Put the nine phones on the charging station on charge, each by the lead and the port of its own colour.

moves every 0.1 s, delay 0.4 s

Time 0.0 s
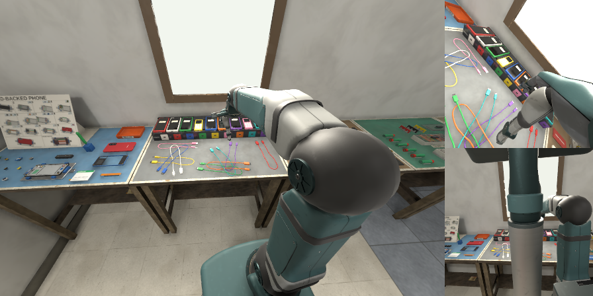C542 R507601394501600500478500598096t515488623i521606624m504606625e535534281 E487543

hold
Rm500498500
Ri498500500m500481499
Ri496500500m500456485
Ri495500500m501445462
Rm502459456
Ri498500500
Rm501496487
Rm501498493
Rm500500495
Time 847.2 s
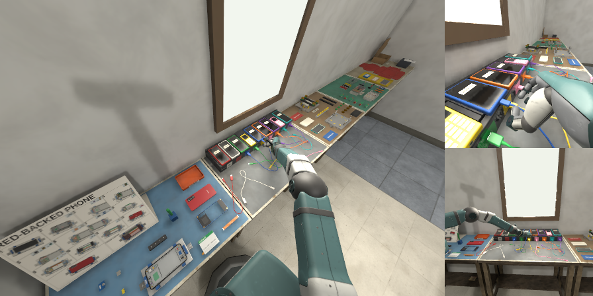C550 R581686420460575553578498562012t518528606i517566608m506543575e567602301 E552550

R504499492489489490500
R504500492490488489500
R504499492490488489500
R505499492491488490500
R504499493492487490500
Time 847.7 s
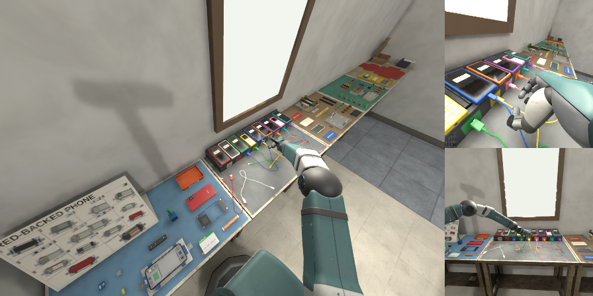C550 R584685413467588533569499573012t518528606i517566608m506543575e569595299 E552550

R504500493493486489500
R504500494494486489500
R504500494495486490500
R503500493495486490500
R503499493495486489500
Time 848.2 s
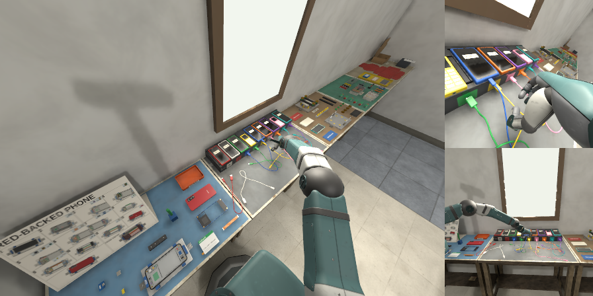C550 R587685408481598511548499588012t518528606i517566608m506543575e570595298 E552550

R503499493496485489500
R503499494497485489500
R503500494498485489500
R503500494499486489500
R503500493500486489500
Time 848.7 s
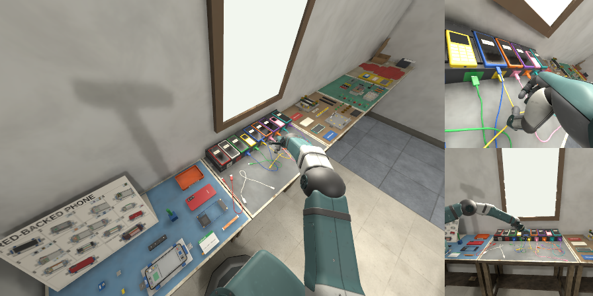C550 R590685405497600501526500597012t518528606i517566608m506543575e570594298 E552550

R503500493501486488500
R503500492501486488500
R503500492501486488500
R504499492502487488500
R504500492503487487500
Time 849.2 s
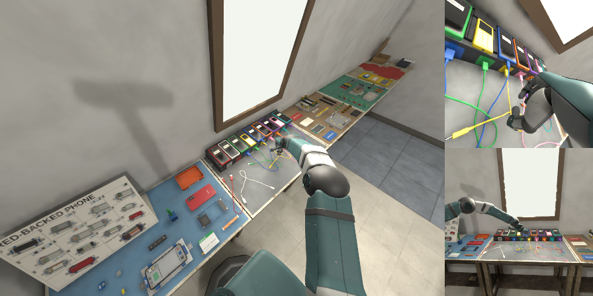C550 R592685401518598501500499600012t518528606i517566608m506543575e570590297 E552550

R504500492504488487500
R504500491504488487500
R503500493504491490500
hold
hold
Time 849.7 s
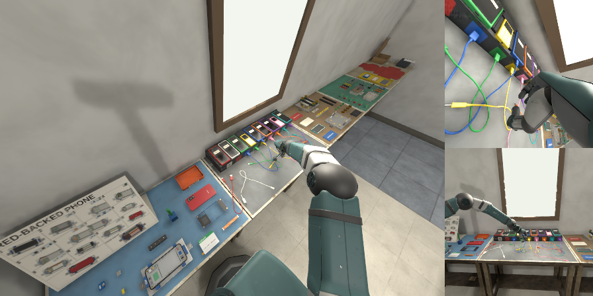C550 R595685398538592512475497597012t518528606i517566608m506543575e569584295 E552550

R501500500
B495500501
B482500501
R499499499500500500500 B468500500
R498497498 B462500500
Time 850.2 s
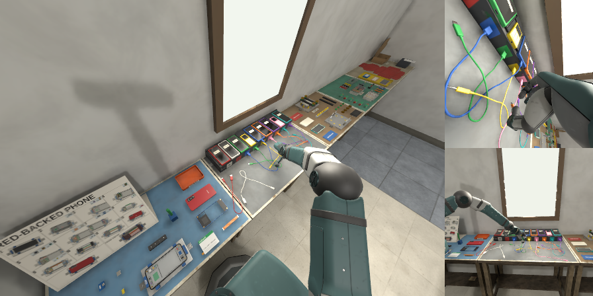C550 R596685396545587519467497594012t518528606i517566608m506543575e569582294 E552550

B467500500
B481500500
hold
hold
hold
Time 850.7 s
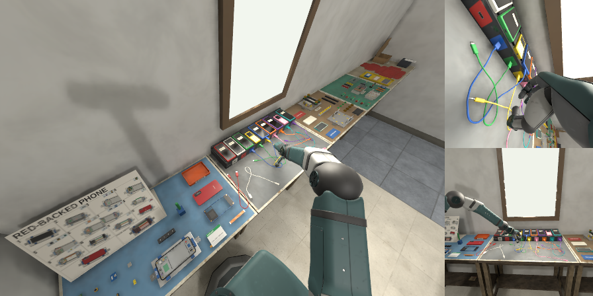C550 R596684396545587518468497595012t518528606i517566608m506543575e571582295 E552550

hold
hold
hold
R500514498501499498500t500499500
R499528496502497497500
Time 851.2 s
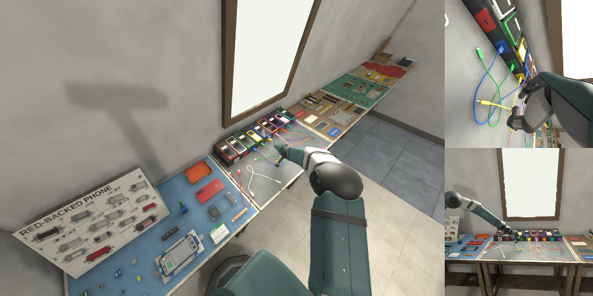C550 R596684396545587518468497595012t518528606i517566608m506543575e569582294 E552550

R498536496502497496500
R498534497502497496500
R499528497
R499521498
R500517499
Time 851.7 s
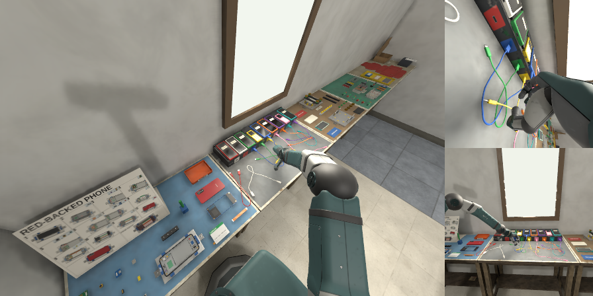C550 R596694395548585521465496593012t518527606i517566608m506543575e570587296 E552550

R500515500
R500512500
R500508500
hold
R500502500i500501500
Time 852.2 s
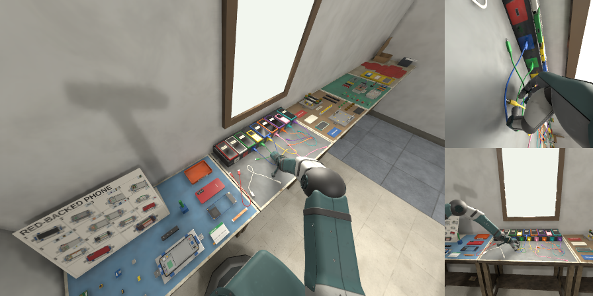C550 R595706395549584523463496593013t518527606i517566608m506543575e570595298 E552550

hold
Rt500500501
Rt501504501i501495500
R500504500
R500507500500499499500t501504501
R500510500t501503500i500495500
R500512499i500495500
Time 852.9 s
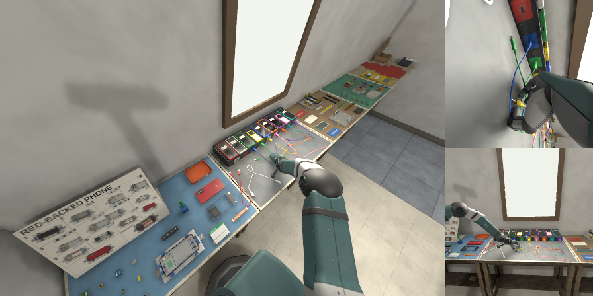C550 R595707395549584523463496593012t517528606i518566608m506543575e570597299 E552550

R500512499t501503500
R500513498t501498500i500495500
R501514497
hold
R501514496t502500501i500500501
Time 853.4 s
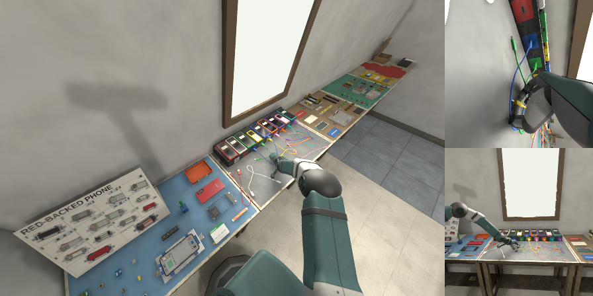C550 R595707396550583525462495593006t516532606i518561607m506543575e570598300 E552550

Rt501503500i500498500m500500498
Rt502505500i501496499m500500497
R500515496t502504499m500500497
Rt502503499i501495499m500500497
R500514495498500500500m500500497
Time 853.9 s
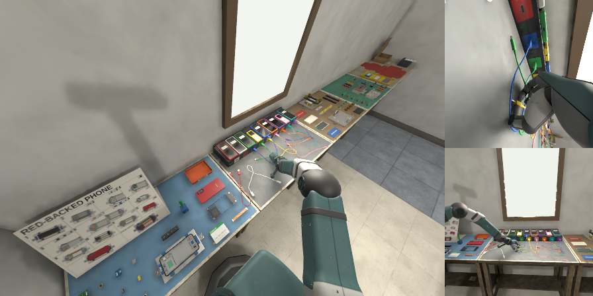C550 R595707397550583525463495593006t516531605i518560606m506543574e570598300 E552550

Rt502502500m500500497
hold
Ri501495500m500500497
R500514495t502505499i501491498m500500497
Rt502508497i502489496m500500497
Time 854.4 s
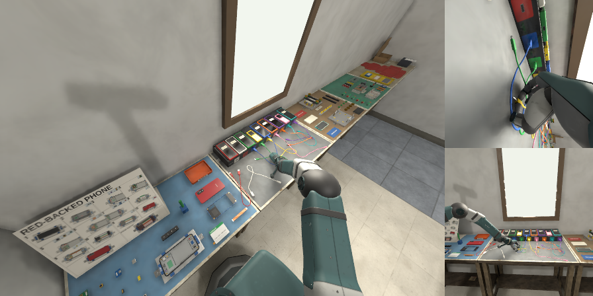C550 R595707396549584524463495593002t516535604i518560605m506543569e570599300 E552550

Rt502508497i502489496m500500497
R501514495t503508497i502489497m500501498
Rm500501498
hold
R500501501500500500500t502509496i501489496m500501499
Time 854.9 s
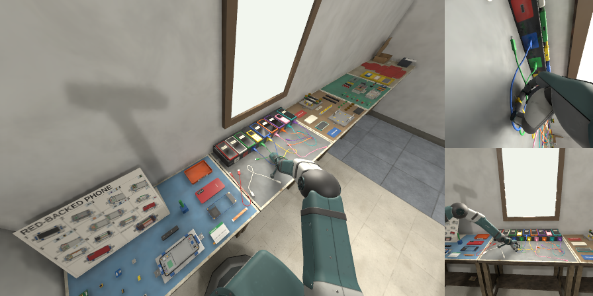C550 R595707397549584524463495593000t516537604i519558605m506543565e570599300 E552550

R500503499497502503500
R500506497495506507500t502510495i502488495
R500507495493509511500
R500507496493512513500
R499508497494513514500t501511494
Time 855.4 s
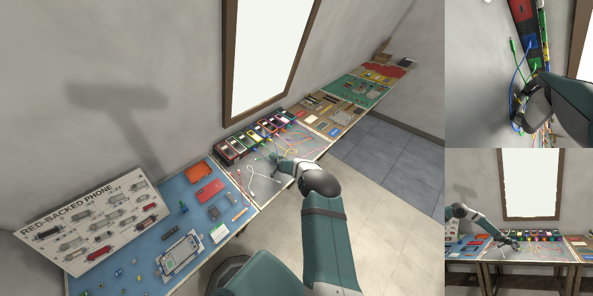C550 R595707396548585523464495593000t517536605i519556606m506545563e570598299 E552550

R499508497495513513500
R499508497496514513500
R500508497496514513500
R500508498497515512500
R500507498498515512500
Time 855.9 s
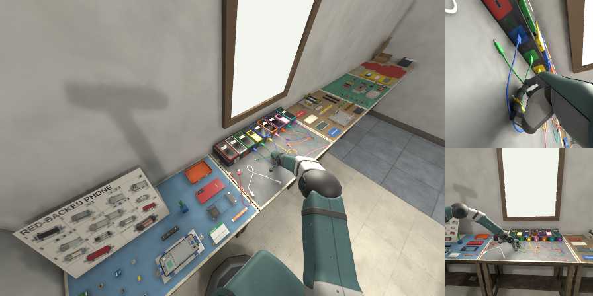C550 R594707396531595507485497599000t517536605i522555606m506545563e571599300 E552550

R500507498499515512500
R500507499500515512500
R501506499500516512500
R501506499501516511500
R501505499503516511500
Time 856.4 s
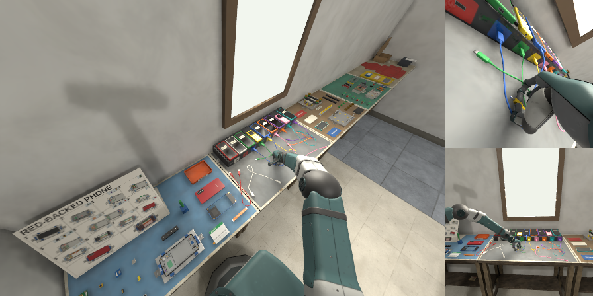C550 R593708395509600500512499599000t517535605i522555606m506545563e572601300 E552550

R501505498504516511500
R500505499504516511500
R500505499504515511500
R500505499505515511500
R500505499506515511500
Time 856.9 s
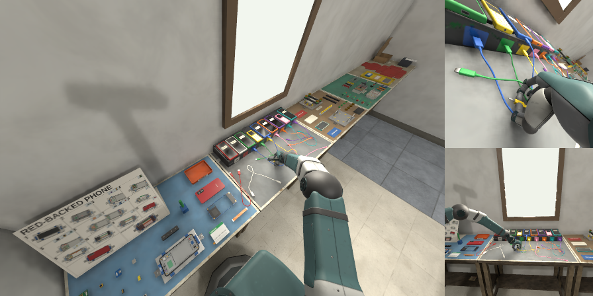C550 R592708395490599505539499592000t515537604i522554606m506545563e573600299 E552550

R499505500508515511500
R499505500509514511500
R498505500509514511500
R498506500510513511500
R497506500511512510500
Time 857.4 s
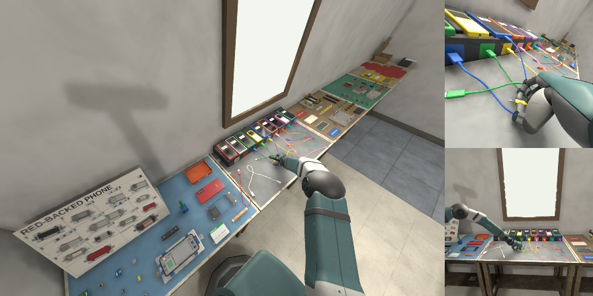C550 R591708396473594523564499577000t514538603i522554606m506545563e573599299 E552550

R497506501512511510500
R497506501513511511500t505509498i499490495
R497507501514510511500
R497507502515509510500
R496509503515508509500i502487492
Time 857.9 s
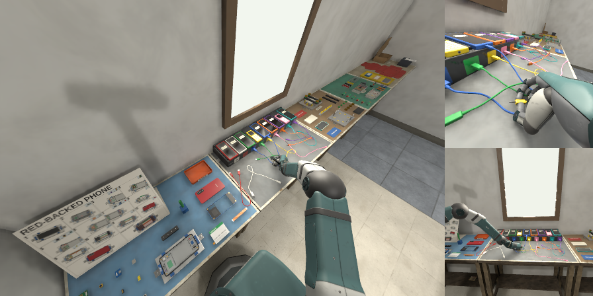C550 R590708397465581547579499561000t513539601i522554607m506545563e573599299 E552550

R496510503512506507500
R498509502506503504500
R499509501
hold
hold
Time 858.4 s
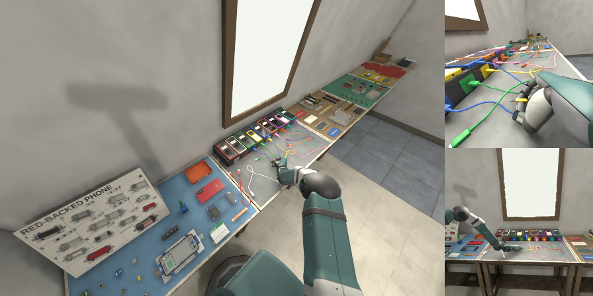C550 R589707399462563568587498550000t515539602i519556609m506545563e573604300 E552550

hold
hold
hold
hold
hold
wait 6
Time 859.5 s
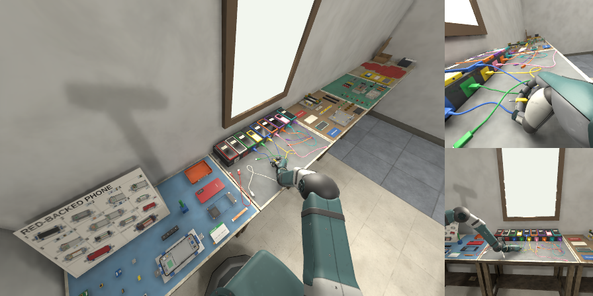C550 R589707399462562569587498549000t516539603i519556609m506545562e573605300 E552550

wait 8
R499505499499500500500t504512495i503484489
R499500497498499499500
R498492500497499499500
R496482505497498499500
R493475513498498499500t503511496i503485490
R490476518498497499500t502507498i502489493
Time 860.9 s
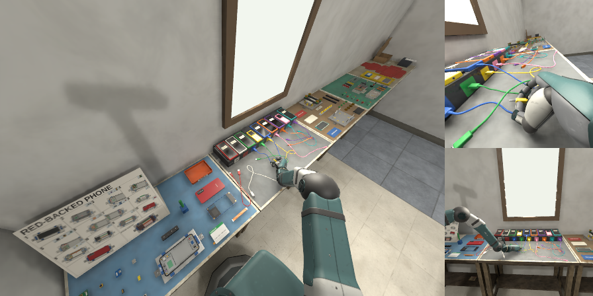C550 R589707398462563568586498550000t516539603i519556609m506545562e573603299 E552550

R486482523499497499500t502505500i502492495
R483489524500496499500
R482494525500496500500
R483496526500497500500t502506497
R482495526500497500500
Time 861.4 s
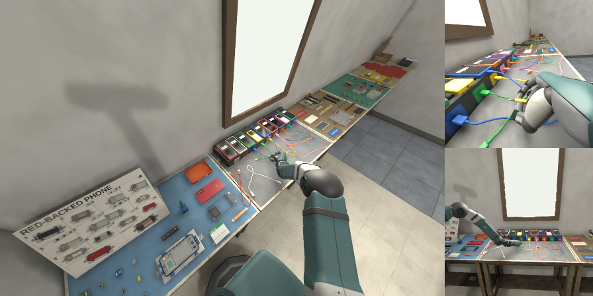C550 R584697406460567563584498555000t516538605i522555609m506545563e570598299 E552550

R484496524500497500500t502508497i500492495
R490497515t502507497
hold
R500500500i501493496
hold
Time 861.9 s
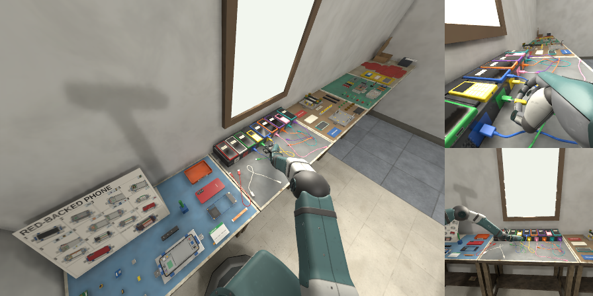C550 R576694418457567560581499559000t517537605i520555609m506545563e566605301 E552550

R500500500499500500500
R498498503494500501500
R496495506488500503500
R495494508485500503500
R495494507485499502500t501508496i501492495
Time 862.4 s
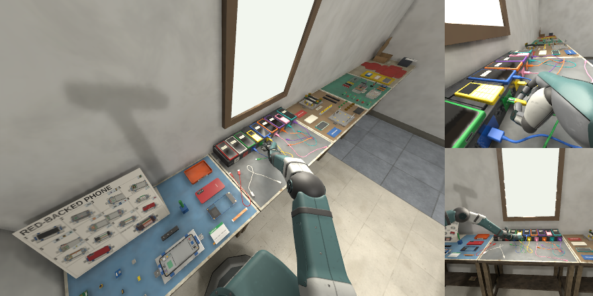C550 R574694420456568559580500560000t517537605i519555609m506545563e565606301 E552550

R497496504490499501500t501507497i501493496
R499498501496500501500
hold
hold
hold
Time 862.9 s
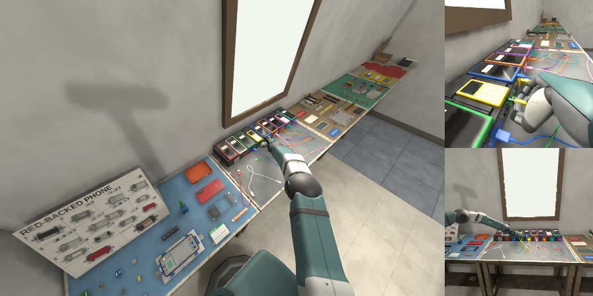C550 R572692422453577544579515559000t517537605i518555609m506545563e564609302 E552550

hold
R500501502
R499501503
R498501503500499500500
R498500502
R499499501
R499499500
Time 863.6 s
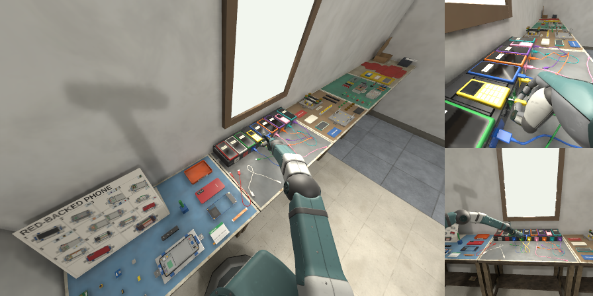C550 R572693423453576544580516558000t517537605i518555609m506545563e564611302 E552550

R499499500
R499499500
R499500501
Rt501507496
hold
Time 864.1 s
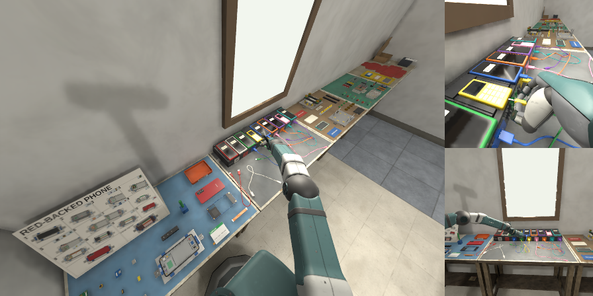C550 R571692424453577543579516559000t517537605i518555609m506545563e563612302 E552550

hold
hold
hold
R500500501
hold
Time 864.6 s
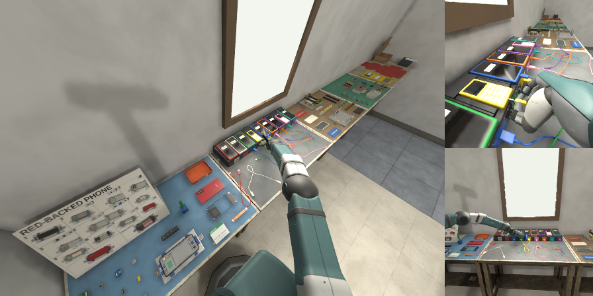C550 R571692424452577543579516559000t517538604i518556609m506545563e563612302 E552550

R499500501500499499500
R498500501
Rt501507497i502492496
Rt501509496i502490495
Rt501510495i502489493
